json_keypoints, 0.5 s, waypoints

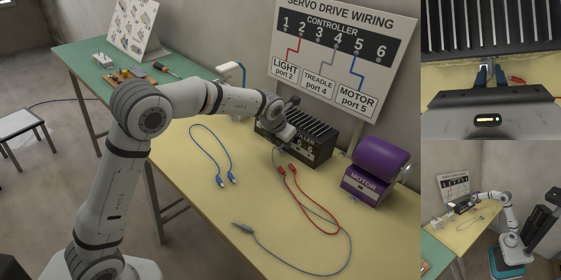R 540 -432 53, 39 -31 -87, -63 -77 0, 19. Base. Camera -245 -354 681, 76 17 -63, 20 -98 -1
{"arm": {"points": [493.7, -393.9, 156.9, 552.2, -416.7, 52.8, 527.7, -446.6, 52.8]}, "base": [0.0, 0.0, 0.000]}

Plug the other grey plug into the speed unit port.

{"arm": {"points": [485.9, -387.5, 165.9, 547.2, -407.4, 62.0, 517.6, -443.4, 62.0]}, "base": [-0.2, 0.0, 0.000]}
